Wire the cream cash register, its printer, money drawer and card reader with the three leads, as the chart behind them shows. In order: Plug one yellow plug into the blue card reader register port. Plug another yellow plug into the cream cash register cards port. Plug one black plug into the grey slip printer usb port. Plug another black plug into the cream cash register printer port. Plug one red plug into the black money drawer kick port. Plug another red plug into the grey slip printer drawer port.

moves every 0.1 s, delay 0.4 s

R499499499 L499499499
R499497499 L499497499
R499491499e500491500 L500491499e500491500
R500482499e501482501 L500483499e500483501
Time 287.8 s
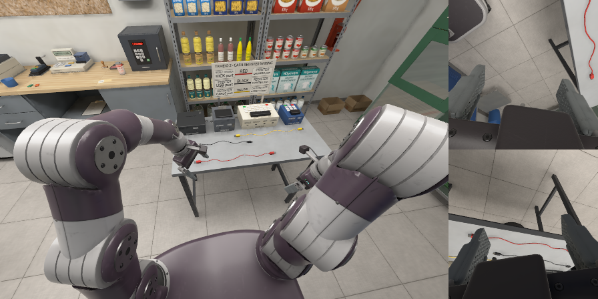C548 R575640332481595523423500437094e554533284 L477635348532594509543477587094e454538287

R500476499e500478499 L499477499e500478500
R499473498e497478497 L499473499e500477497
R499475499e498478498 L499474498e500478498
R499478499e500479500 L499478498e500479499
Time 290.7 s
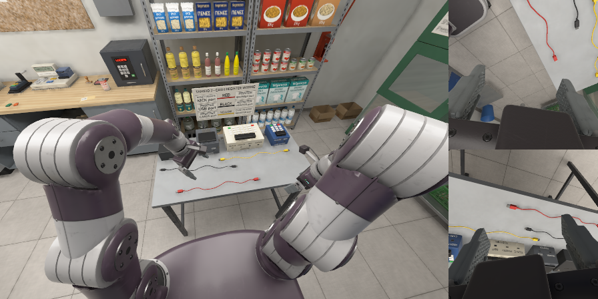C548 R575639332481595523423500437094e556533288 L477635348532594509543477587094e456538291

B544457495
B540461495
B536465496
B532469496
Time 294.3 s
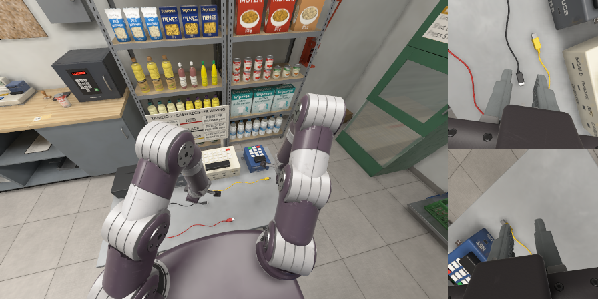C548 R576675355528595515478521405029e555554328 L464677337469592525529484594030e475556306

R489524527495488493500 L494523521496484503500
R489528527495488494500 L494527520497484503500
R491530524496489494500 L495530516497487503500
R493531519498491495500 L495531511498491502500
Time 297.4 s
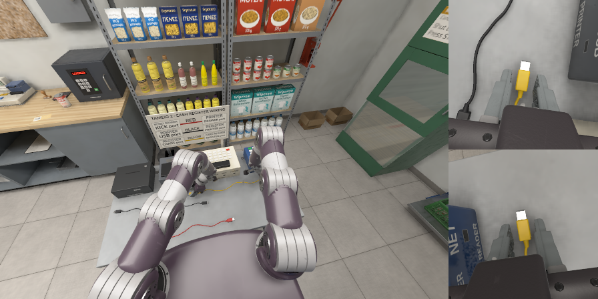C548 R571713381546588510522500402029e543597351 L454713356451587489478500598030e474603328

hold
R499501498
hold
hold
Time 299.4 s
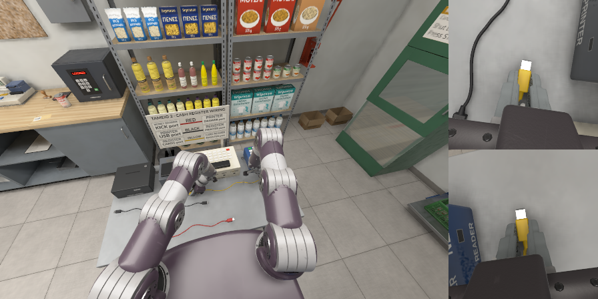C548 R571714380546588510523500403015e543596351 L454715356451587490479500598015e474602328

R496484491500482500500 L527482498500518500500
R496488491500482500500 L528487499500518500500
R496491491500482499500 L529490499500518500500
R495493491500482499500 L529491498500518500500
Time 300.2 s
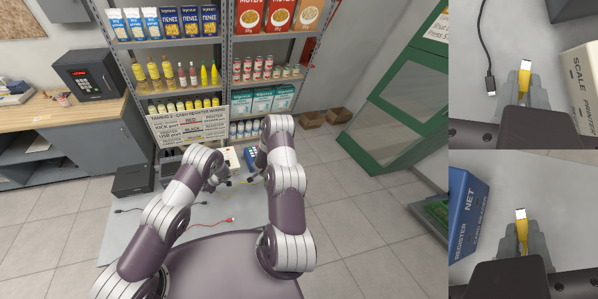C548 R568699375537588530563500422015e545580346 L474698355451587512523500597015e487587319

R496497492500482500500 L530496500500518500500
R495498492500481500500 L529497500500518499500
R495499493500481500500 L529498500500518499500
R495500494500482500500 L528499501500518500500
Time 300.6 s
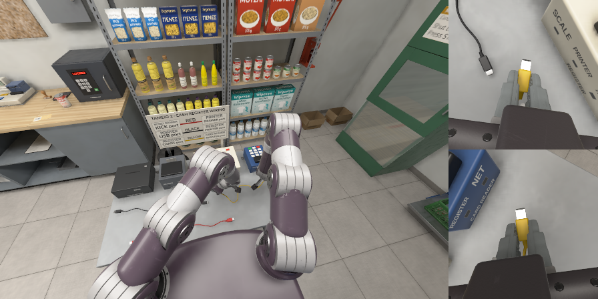C548 R566697372527588539582500442015e549577344 L487695355457587524549500587015e494584314

R495500494500482500500 L528500502500518500500
R495501495500482500500 L528501503500518499500
R494503497500482500500 L527503505500519499500
R493507502500482500500 L526509508500519500500
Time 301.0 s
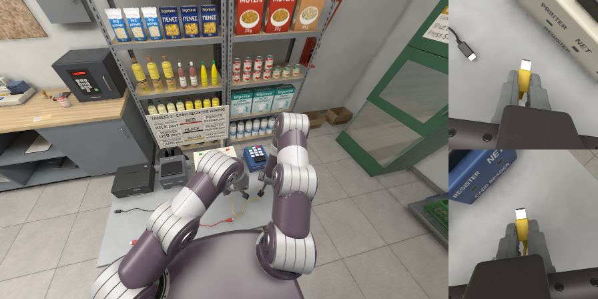C548 R564697369514588545596500471015e556577343 L502694356466587536574500568015e501584308

R492511507500482500500 L523515513500518500500
R491515516500485501500 L516521522500515499500
R491517523500488501500 L509523529501512499500
R492513524500492500500 L502517528501508499500
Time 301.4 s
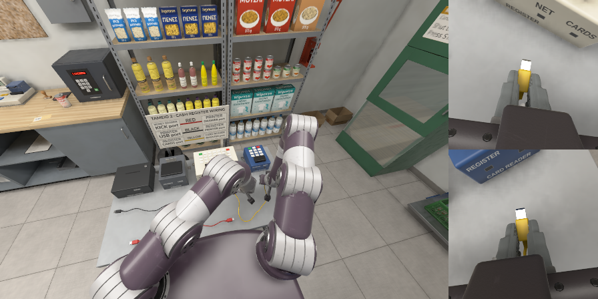C548 R561698368501588547600500499015e561579343 L515696359478587544590501544015e504587307

R493506519 L498508521501504499500
R496500510 L498502511
hold
L499498499
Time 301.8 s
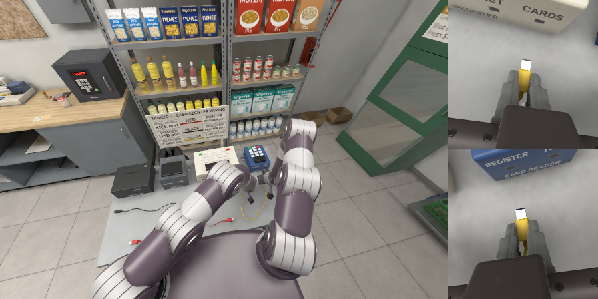C548 R558705374490588546598501519015e562584345 L521705368486587547597501526015e503596311

hold
R499500500 L498499500
R498499504499499499500 L497499504
R498498508 L495499507
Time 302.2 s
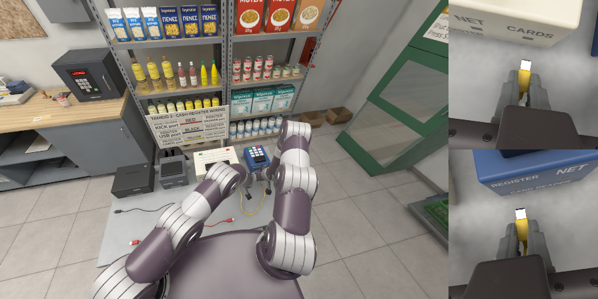C548 R557707380489588546598500522015e561586346 L521707373489587548598501522015e502601313

R498498510 L495499508
R497498509499500500500 L496499509
R497498509 L497499509501499499500
R497499508 L497499507
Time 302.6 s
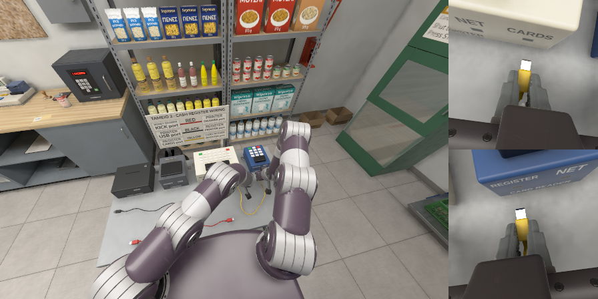C548 R556707381490589545598500522015e560587346 L520707374489587548597500522015e501601313

R498499506 L497498506
R498498506 L497499506
R497498507 L498499508
R497499510 L497498510
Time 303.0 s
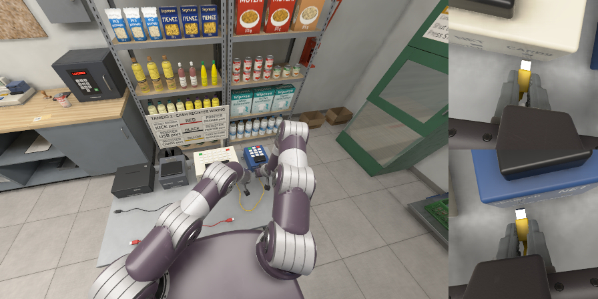C548 R556707385490589544597500522015e558587347 L519707379489587548597500523015e499603315

R496499513 L496498512
R496499514 L496499514
L497499513
R498499509503499500500 L498499509
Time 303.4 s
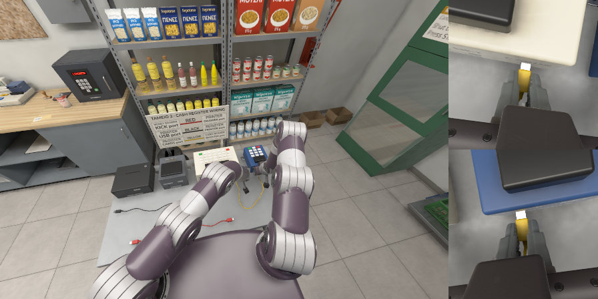C548 R555707389490590543597500522015e557588348 L518707383489587547597500523015e497605317

R498499505 L498499506
R499499502 L499499502
R500499498 L500499498
R500499495 L500499495
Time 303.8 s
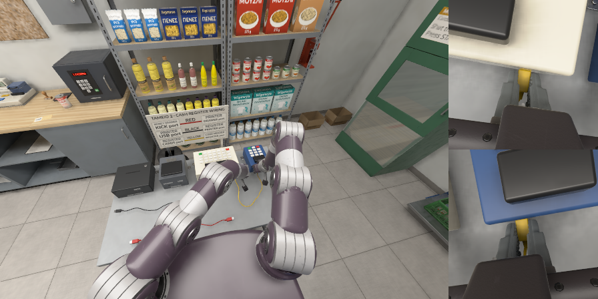C548 R554707392490590543597500522015e556588350 L517707385489588547597500523015e496607319

R500499495
hold
R499498495
hold
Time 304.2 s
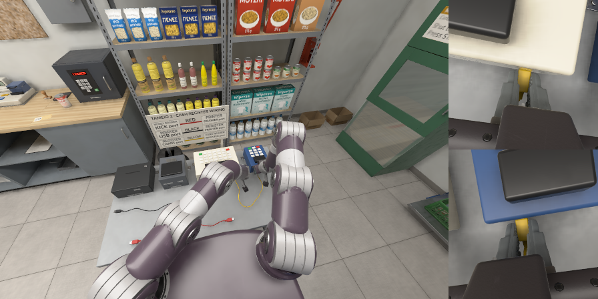C548 R555707390490589544597500523015e557588347 L518707383489587548597499523015e497605316

R500498498500500500500
hold
L500498495
R500498497
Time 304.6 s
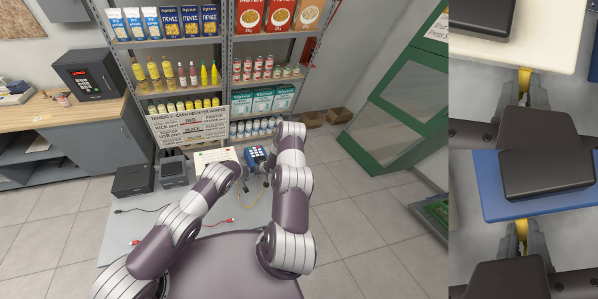C548 R555707389490589545597500523015e557587346 L518707382489587548597500523015e498605315

R500498498
hold
hold
hold
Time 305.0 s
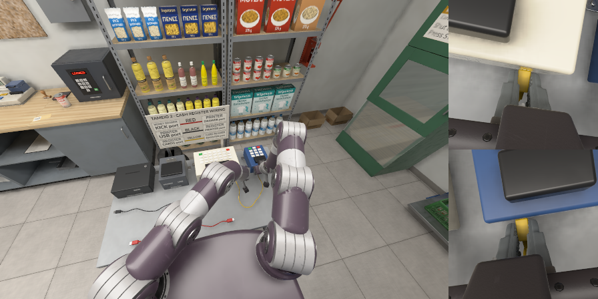C548 R555707389489589545597500523015e558588346 L518707382489587549597500523015e498605315

R500498498500500500515 L500498495499500500515
hold
hold
R498494494500502500500 L497494495500499500500
R497485487500504500500 L494486490500497500500
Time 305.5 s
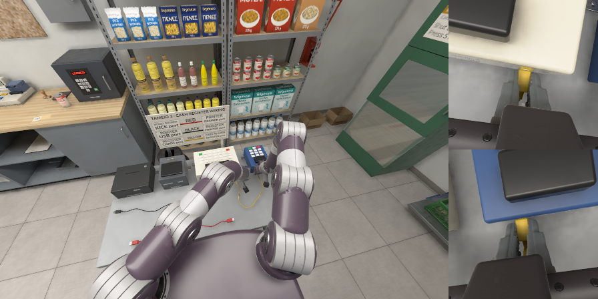C548 R555707389489589545597500523028e558587346 L518707382489587548597500523030e498605315

R493479482500508500500 L484479483500494500500
R487477479500512500500 L471478477500490500500
R481479479499514499500 L460482476500488500500
R476484481499515499500 L451487478500487500500
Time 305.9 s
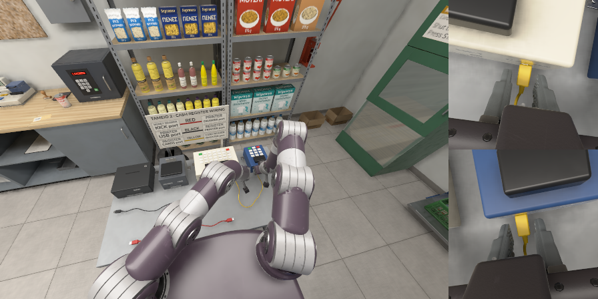C548 R555705388490589545598500521030e557586347 L518705381488587548597500524030e498603316

R474490483500515500500 L447492480499486500500
R474493486500515500500 L446496481499486500500
R474495486499515499500 L446498482500487501500
R474495486500515499500 L446499482500487501500
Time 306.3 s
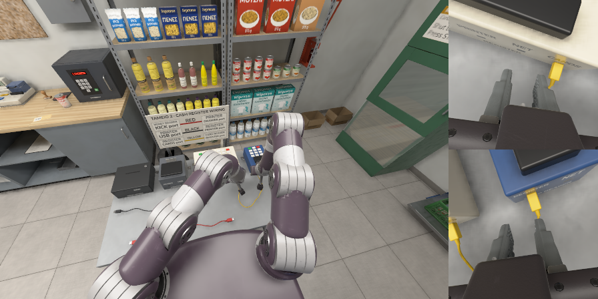C548 R549696380499589545600500503030e549576344 L504697372482587546592499538030e495589315

R473496486500515500500 L445499482500487500500
R473497486500514500500 L445500483500487500500
R472498486500514500500 L444500484499487501500
R473499486499515500500 L445499484499487501500
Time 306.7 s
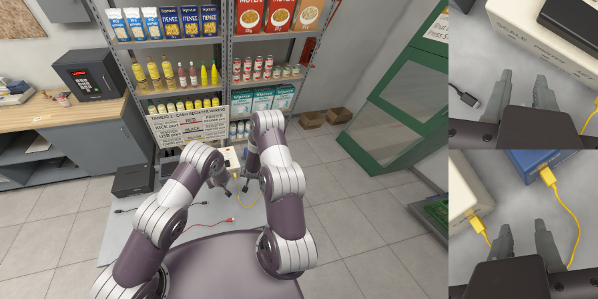C548 R537693373512589544597498476030e530572340 L479695363472587541582499558030e484580317

R473499486499515500500 L445499483500486501500
R473499486500515500500 L446500483500486501500
R473499485501515500500 L446499484500487500500
R472499484500515500500 L446499484500487500500
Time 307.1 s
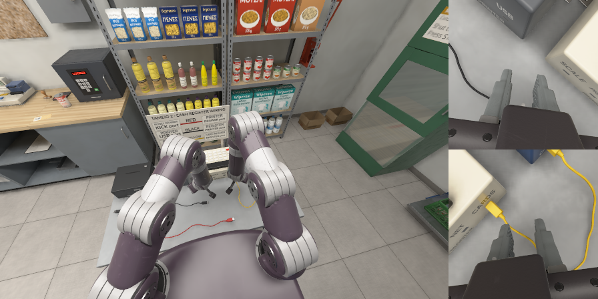C548 R525692367522589540589498455030e515572336 L456695357466587534569499572030e472577320

R472499484500515501500 L446498484500486501500
R473500484500515501500 L447498483499486501500
R473501483500515501500 L447498484499486500500
R473501483500516501500 L447498485500486500500
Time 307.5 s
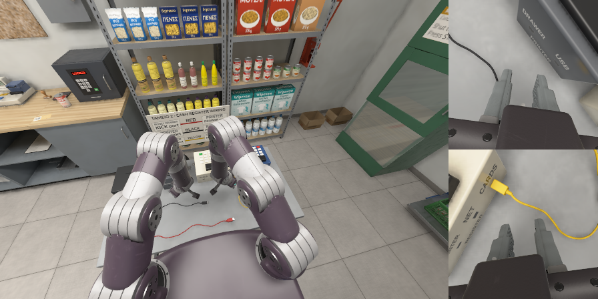C548 R515692362530589535578498438030e505572331 L435695351461588528556499583030e460576321

R473501483500516500500 L447498484500486501500
R473502483500515500500 L447499484500486501500
R473505482500515501500 L448501485500486500500
R473507483501516501500 L448502485499486500500
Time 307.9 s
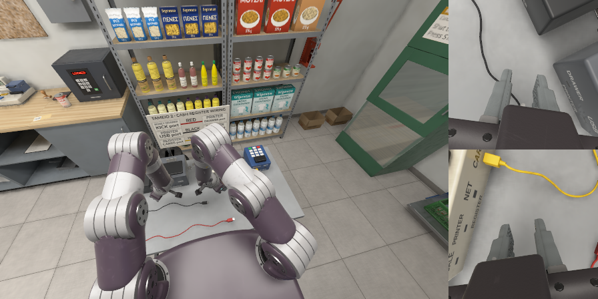C548 R501692354538589526559499419030e493575323 L409695343456588517535499594030e438576320

R474509484501516500500 L449505485499486500500
R475512485500515500500 L449509485500486500500
R477517487500514501500 L453514487500487501500
R480521490500512501500 L460518489500489501500
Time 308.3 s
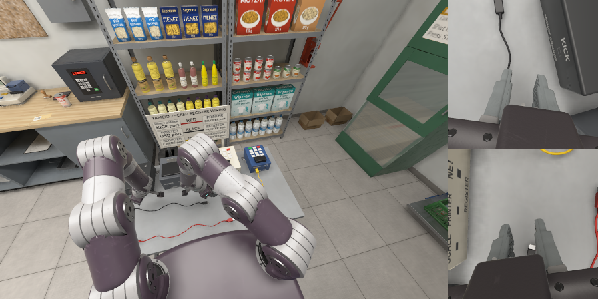C548 R488694347543588518539500408030e485580318 L386696337454589507514500599030e422577317

R485521493500509501500 L470518492500492501500
R491518496500506501500 L480516494500495501500
R497512498500504501500 L489510497500497501500
R500505499 L496503499
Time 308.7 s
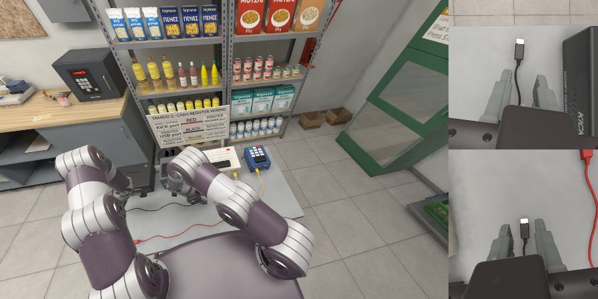C548 R477702341546588509518500402030e479591316 L366702331454589497495501600030e408586313

L501500499501500500500
hold
hold
hold
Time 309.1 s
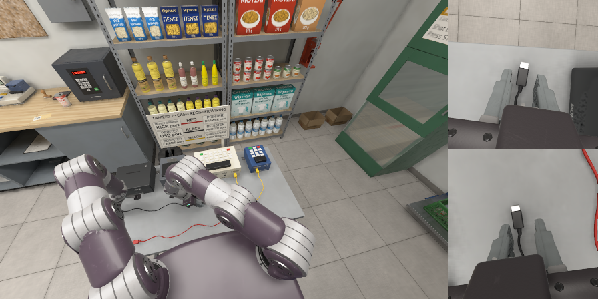C548 R474707340546589505512500401030e478597316 L360708329454589494489501599030e404592312

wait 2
R503499500 L502498500
hold
L502499499
L502499499
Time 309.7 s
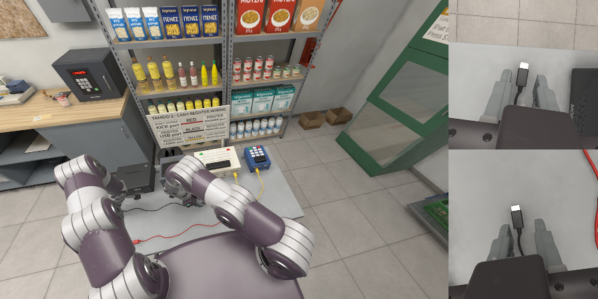C548 R474707340546589506512500401030e478597316 L360708329454589495490500599030e404592312

hold
R502501500 L501500499
R506507504501500499500 L501506499
R509512506 L500512499500500501500
R508513505500501499500 L500512499
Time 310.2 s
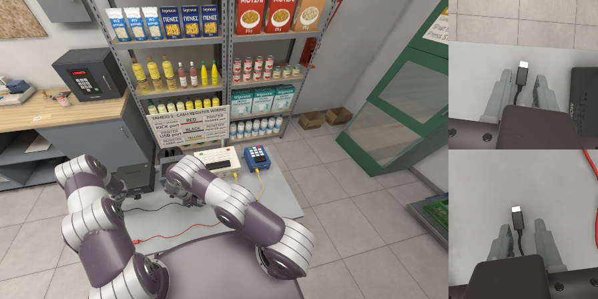C548 R475707340546589506512500401030e478597316 L360708330454589495490500599030e404592313

R505511503 L501510499
R503508501 L501508499
R502505499 L501506499
R501504499 L501503499
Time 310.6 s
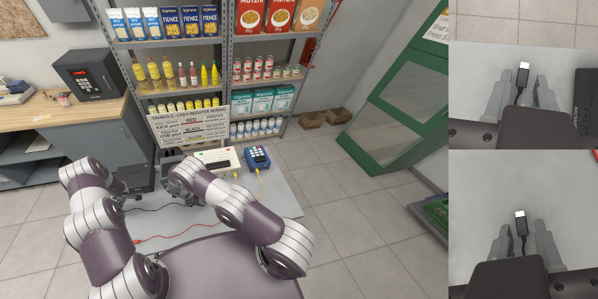C548 R477712343547588506511500401030e479601318 L360712329453588495490500599030e403596313

R501503499 L501502499
hold
hold
R501500500 L501500499
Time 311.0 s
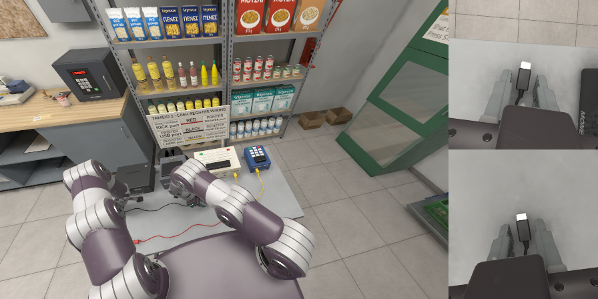C548 R478715343548588505511500401030e479605319 L360715330453588495490500599030e403599314

R501499500 L500499499
hold
R501498499
hold
hold
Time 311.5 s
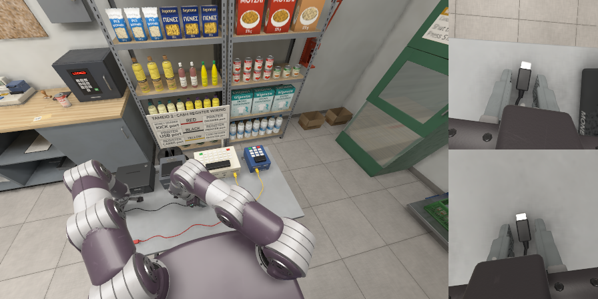C548 R477715343548588505511500401030e478605319 L359715330453588495490500599030e403599314

R501499499500500500470 L501499499500500500470
hold
L501499500
hold
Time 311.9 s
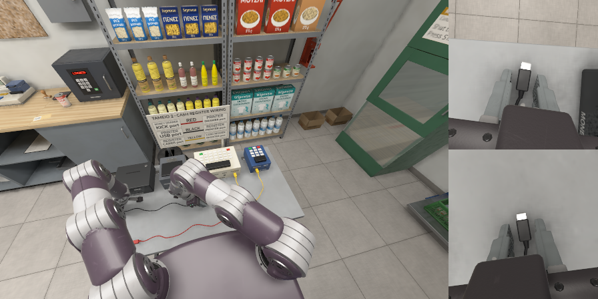C548 R478715343547588505511500401030e478604319 L359715329453588495490500599030e403599313

hold
hold
R502490499500497500500 L505489499500503500500
R504480499500493500500 L511478499500506500500
R506475499500489500500 L519473499500510500500
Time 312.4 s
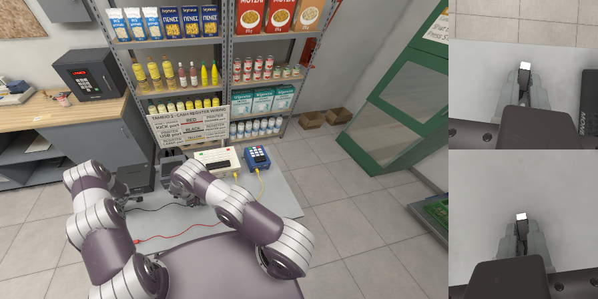C548 R478715343548588505511500401015e479604319 L359715330454588495490500599015e403599314

R507475499500485500500 L527473500500513501500
R507479501500483500500 L532477501500514500500
R507483502500482500500 L534482502500515500500
R507487503501482500500 L534486502500516500500
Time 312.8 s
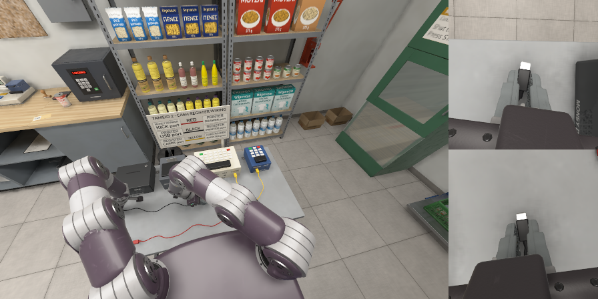C548 R479709343547588509519500402015e479599318 L363709330453588498496500600015e405594313

R507490503501482499500e501493497 L534488502500516500500e515486504
R508492503500482499500e503489497 L535490503500516500500
R508493503500483500500e504489499 L535493504500516500500
R508495503500483500500e504490500 L536494504500516500500
